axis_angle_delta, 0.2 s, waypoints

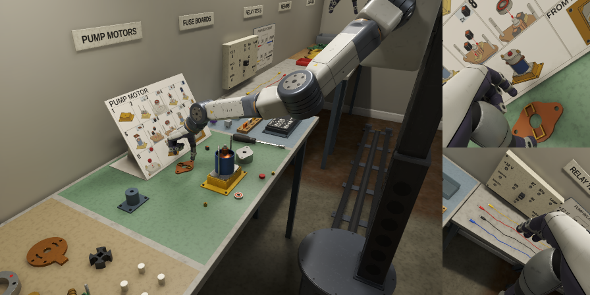R 306 -470 494, 0 0 -100, 100 0 0, 96, tips 15 -12 123, 21 106 124, 4 106 125, -13 107 122, -28 104 102. L 609 451 57, 1 -1 -100, -100 0 -1, 42, tips 15 -8 124, 15 -86 125, 6 -44 74, -10 -40 66, -21 -39 59. Camera 5 1210 608, 44 -76 -48, -86 -51 0

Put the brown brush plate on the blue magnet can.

right position: -0.1 0.0 0.0; rotation: 0.19 -0.58 -0.79 0.1
left position: -0.1 0.0 -0.4; rotation: 0.68 -0.70 0.22 0.3; gripper: 4.2; thumb: 0.0 0.0 0.0; index: 0.0 0.0 0.0; middle: 0.0 0.0 0.1; ring: 0.0 0.0 0.0; little: 0.0 0.0 0.0
